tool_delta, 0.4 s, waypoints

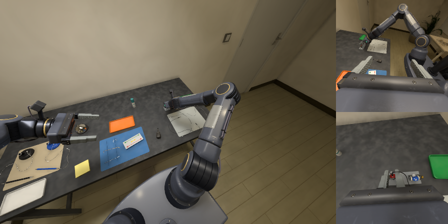R -4 681 675, -30 69 66, 91 1 41, 17. L -296 383 247, 88 39 27, 35 -14 -93, 110. Camera 1552, 0 76 65, 100 0 0

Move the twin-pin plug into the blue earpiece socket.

R500500500499499499483 L500500500500500500500
